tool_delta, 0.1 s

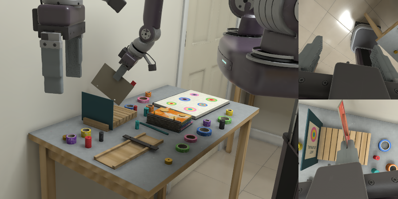R -104 331 1238, -52 82 25, 27 -12 96, 1. L -138 154 547, 0 100 0, 8 0 100, 94. Base. Camera 515, 2 32 95, 100 -6 0

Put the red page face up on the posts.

R494516485495513484499 L500500500500500500500 B500500500
